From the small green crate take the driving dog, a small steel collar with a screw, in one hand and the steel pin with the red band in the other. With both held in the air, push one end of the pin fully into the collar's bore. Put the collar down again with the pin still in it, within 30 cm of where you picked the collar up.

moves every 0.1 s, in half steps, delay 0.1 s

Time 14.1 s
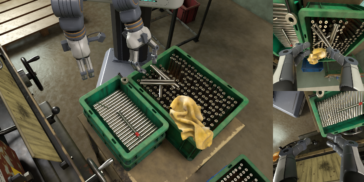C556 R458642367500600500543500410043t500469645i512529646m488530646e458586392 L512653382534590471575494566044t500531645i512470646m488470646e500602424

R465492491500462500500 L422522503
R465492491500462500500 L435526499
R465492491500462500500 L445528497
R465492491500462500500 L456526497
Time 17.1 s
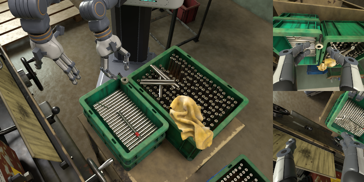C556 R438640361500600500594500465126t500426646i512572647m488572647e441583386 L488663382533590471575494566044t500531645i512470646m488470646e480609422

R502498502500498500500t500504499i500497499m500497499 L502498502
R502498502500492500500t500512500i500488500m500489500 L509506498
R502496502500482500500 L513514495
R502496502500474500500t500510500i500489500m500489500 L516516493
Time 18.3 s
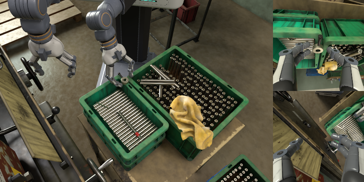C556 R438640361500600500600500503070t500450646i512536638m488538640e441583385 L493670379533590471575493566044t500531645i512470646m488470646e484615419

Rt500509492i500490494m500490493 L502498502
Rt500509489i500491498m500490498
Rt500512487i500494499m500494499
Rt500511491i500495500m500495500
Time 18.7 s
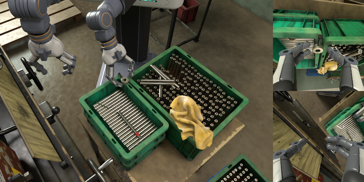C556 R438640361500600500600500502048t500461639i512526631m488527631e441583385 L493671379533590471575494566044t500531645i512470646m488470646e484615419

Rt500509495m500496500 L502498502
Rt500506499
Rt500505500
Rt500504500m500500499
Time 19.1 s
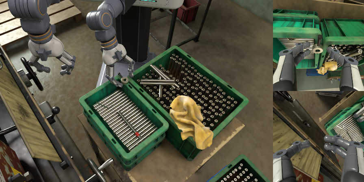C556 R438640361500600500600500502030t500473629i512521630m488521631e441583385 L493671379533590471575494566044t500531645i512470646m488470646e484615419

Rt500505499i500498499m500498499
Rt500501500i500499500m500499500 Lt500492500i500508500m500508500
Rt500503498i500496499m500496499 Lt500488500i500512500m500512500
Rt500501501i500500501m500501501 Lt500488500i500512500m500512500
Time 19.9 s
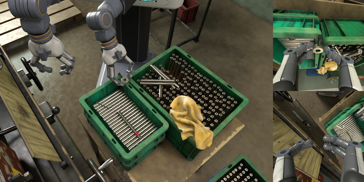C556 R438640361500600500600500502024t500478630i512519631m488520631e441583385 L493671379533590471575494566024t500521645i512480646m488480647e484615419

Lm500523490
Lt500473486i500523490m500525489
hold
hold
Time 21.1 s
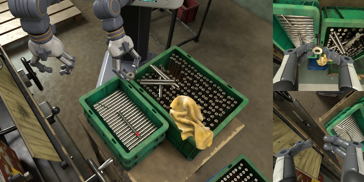C556 R438640361500600500600500502024t500478630i512520631m488520631e441583385 L500658373531587461576502564020t500518643i512482646m488481646e490606421

L547488428460508504500
L546482432458510504500
L548478436458510504500
L547474440461510502500
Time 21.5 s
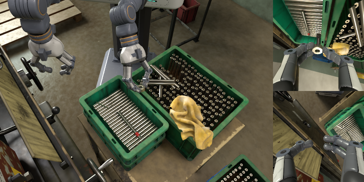C556 R438640361500600500600500502024t500478630i512520631m488520631e441583385 L510655356525571434580523555020t500518643i512482646m488481646e503612420

L545470448461512502500
L542466455461514500500
L540462463459516500500
L537460467461516500500
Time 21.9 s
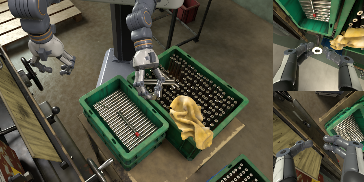C556 R438640361500600500600500502024t500478630i512520631m488520631e441583385 L519648345517551416584537540020t500518643i512482646m488481646e514616422

L536460475461516500500
L534456482462518498500
L530456492464518497500t500474488
R504498503498498500500 L527454497464520497500
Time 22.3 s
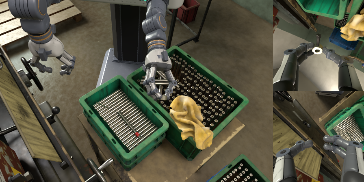C556 R438640361500600500600500502024t500478630i512520631m488520631e441583385 L525641341508530405588543521019t500518643i512482646m488481646e522619424

R523506496496492499500 L522454504466520497500
R547516491492486498500 L516456509466522497500
R568524485490480498500 L506458511468524498500
R577528483489476496500 L496464509468526498500
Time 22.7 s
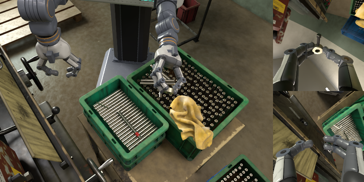C556 R444642359501600497600499509024t500478630i512520631m488520631e444585386 L528632342494507400590543497020t500518644i512482646m488481646e531623427

R583530482489474496500 L482468507470528496500
R581532482489474496500 L473472505472530496500
R575530484489476496500 L468476508474530497500
R566532485491478496500 L465478513474532497500
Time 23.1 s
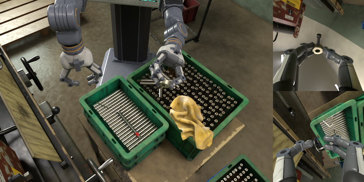C556 R463650354505599489596498529024t500478630i512520631m488520631e459593386 L523625343471486405587537468020t500518644i512482646m488481646e539629426

R560532488491480496500 L465482520474532497500
R555532489491482496500 L467486524476532497500
R553532490493484496500 L469488531478532500500
R549532489492484498500 L471492535478534500500
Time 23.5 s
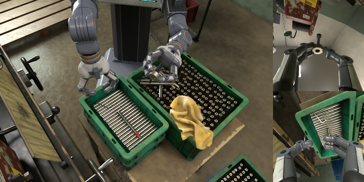C556 R473656352509598485591498540024t500478630i512520631m488520631e465598386 L516622347453473416579529446020t500518644i512482646m488481646e542633423

R549534489492484498500 L474496540478534498500
R549534489493484496500 L477498544478536498500
R551534490493484496500 L480500551480536500500
R551534490493484496500 L483504556480536500500
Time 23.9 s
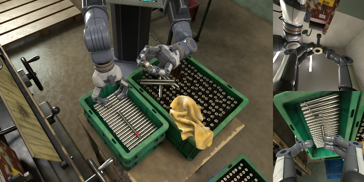C556 R484664349512597481586499551024t500478630i512520631m488520631e472604385 L511622356434462435564519425020t500518644i512482646m488481646e546638420

R542528492492486498500 L486508558480536500500
R534522495494488499500 L490510561482536500500
R519512498 L495512564482536500500
R506502499498498498500 L500514569482538500500
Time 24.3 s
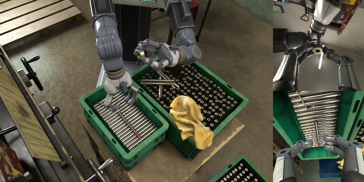C556 R493670347515597479581500559024t500478630i512520631m488520631e479611385 L508625370420454461540507409020t500518644i512482646m488481646e552645417

L506516571484538501500
L507516569485536501500
L507514556487530502500
L506510542490522500500
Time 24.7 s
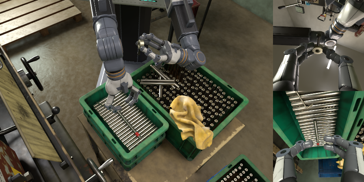C556 R493670347516596478581500559024t500478630i512520631m488520631e479611385 L509628383414451484519499402020t500518644i512482646m488481646e555649416

L504504523
hold
L498496502498502500500
hold
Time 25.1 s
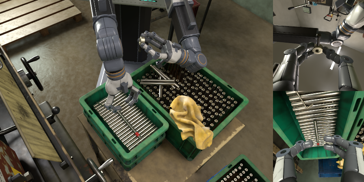C556 R493670347516596478581500559024t500478630i512520631m488520631e479611385 L510630387413451492512495401020t500518644i512482646m488481646e557651415

hold
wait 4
L497496504
hold
hold
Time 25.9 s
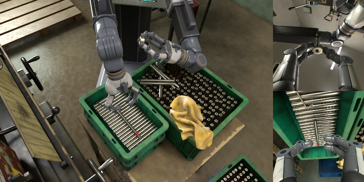C556 R493670347516596478581500559024t500478630i512520631m488520631e479611385 L509629387413451493511495401020t500518644i512482646m488481646e557650414

Li500523490m500526488
hold
R498506500
R499524496500498500500
R502540490498498500500
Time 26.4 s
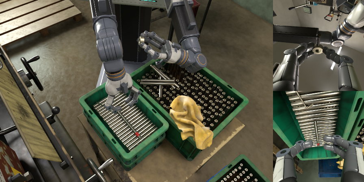C556 R493672346516596478581500559024t500478630i512520631m488520631e479613384 L509629387413451493511495401020t500518644i512482646m488481646e557650414

R504548489498498500500
R504548489498496500500
R502548490
R502540490498498498500
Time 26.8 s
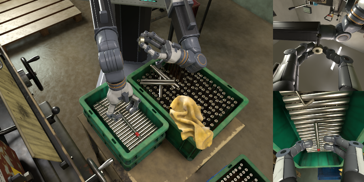C556 R493682344517596478579500561024t500478630i512520631m488520631e479620382 L509629387413451493511495401020t500518644i512482646m488481646e557650414

R501530494
R503520496
R503516496
R502512498
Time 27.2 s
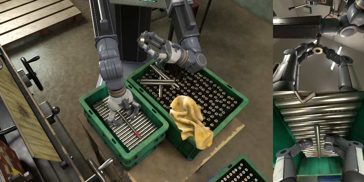C556 R494688342518596477579500561024t500478630i512520631m488520631e479626381 L509629387413451493511495401020t500518644i512482646m488481646e557650414

hold
R500502502
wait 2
Rt500506499i500497501m500495500
hold
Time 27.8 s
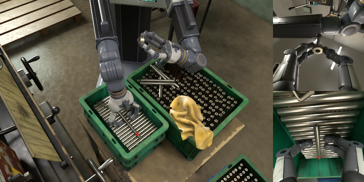C556 R494689342518596478579500561024t500478630i512519629m488520631e479628380 L509629387413451493511495401020t500518644i512482646m488481646e557650414

Ri500496501m500495500
Rt500503500i500497501m500495500
Rt500502500i500497501m500495500
Rt500503500i500497501m500495500
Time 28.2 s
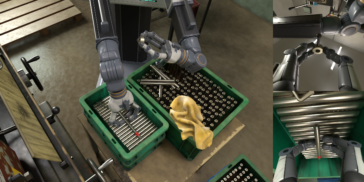C556 R494689342518596478579500561013t500484629i512515629m488514631e479628380 L509629387413451493511495401020t500518644i512482646m488481646e557650414

Rt500503500i500497502m500495500
Rt500504500i500497502m500495500
Rt500499500i500497502m500501500
Rt500503498i500499500m500497498
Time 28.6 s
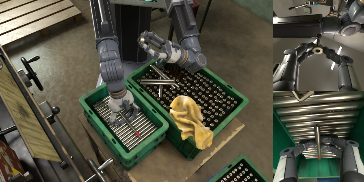C556 R494689342518596478579500561007t500486630i512512630m488510632e479628380 L509629387413451493511495401020t500518644i512482646m488481646e557650414

Rt500510493i500494496m500491494
Rt500517488i500489493m500486491
Rt500518488i500487493m500484491
hold
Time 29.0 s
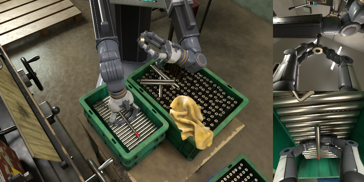C556 R494689342518596478579500561006t500487629i512511629m488510630e479628380 L509629387413451493511495401020t500518644i512482646m488481646e557650414

Rt500518488
Rm500483490
hold
R497494505
R494484511
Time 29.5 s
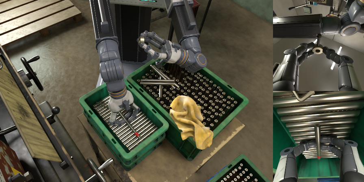C556 R494689342518596477579500561005t500488629i512511629m488510631e479628380 L509629387413451493511495401020t500518644i512482646m488481646e557650414

R490478520500508500500
R485482534500518500500
R484490540500524500500
R485498534500520500500
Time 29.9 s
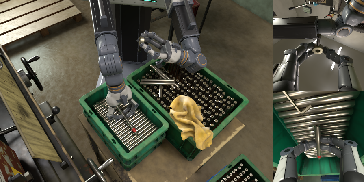C556 R491687347515596476585500553005t500488630i512511629m488510631e478625387 L509629387413451493511495401020t500518644i512482646m488481646e557650414

R489506522500512500500
R493512515
R494512509
R497504505
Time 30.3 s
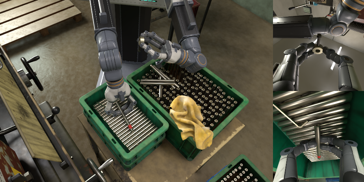C556 R490689350514596475588500548005t500488630i512511629m488510631e477628390 L509629387413451493511495401020t500518644i512482646m488481646e557650414

hold
R500498502
hold
Rt500509494i500493497m500491495
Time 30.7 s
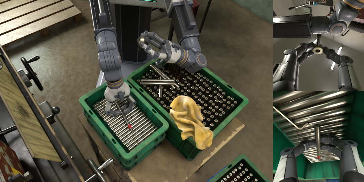C556 R490689351514596475588500548005t500488630i512511629m488510631e477628391 L509629387413451493511495401020t500518644i512482646m488481646e557650414

Rt500500499i500499500m500499500
Rt500498500i500501500m500501500
Rt500497500i500503500m500503500
Rt500497500i500504500m500505500
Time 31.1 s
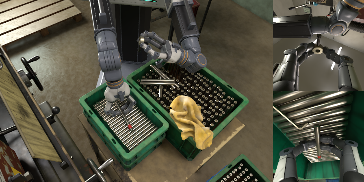C556 R490689351514596475588500548009t500485630i512512629m488511631e477628390 L509629387413451493511495401020t500518644i512482646m488481646e557650414

Rt500492501i500509501m500509500
Rt500493500i500511501
Ri500511502
Rt500497500i500509502
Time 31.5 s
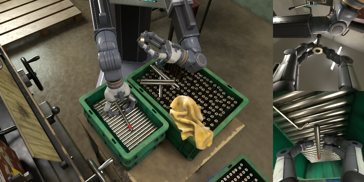C556 R490689351514596475588500548022t500479630i512519629m488519631e477628390 L509629387413451493511495401020t500518644i512482646m488481646e557650414

Rt500500499
Rt500501500i500507502
hold
hold
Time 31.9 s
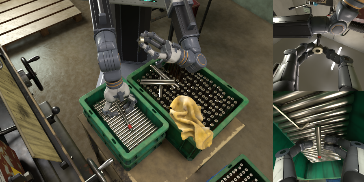C556 R489689350514596475588500548025t500479629i512522629m488520631e477627390 L509629387413451493511495401020t500518644i512482646m488481646e557650414

Ri500505502
R504492503500502502500i500505503
R504480503502502502500
R506470499505500503500i500504503
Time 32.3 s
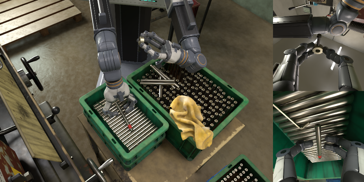C556 R489688350513596476588500547026t500479630i512524632m488520631e477626390 L509629387413451493511495401020t500518644i512482646m488481646e557650414

R507468495509500506500i500502501
R510474490511500508500i500501500
R511480488511500508500i500500499
R506488489i500495499
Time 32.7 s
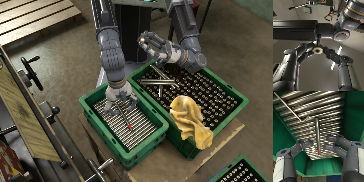C556 R491683348509598483588500548027t500479630i512526632m488520631e481621384 L509629387413451493511495401020t500518644i512482646m488481646e557650415

R503494495504500503500i500495499
R500496500i500495499
hold
hold
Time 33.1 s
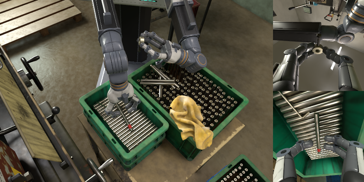C556 R491683348508599485588501548024t500479630i512521631m488520631e482621382 L509629387413451493511495401020t500518644i512482646m488481646e557650414

hold
hold
hold
hold
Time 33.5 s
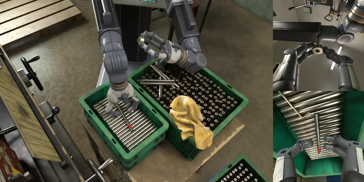C556 R491683348508598485588501548024t500479630i512520631m488520631e482621382 L509629387413451493511495401020t500518644i512482646m488481646e557650414

hold
hold
hold
hold
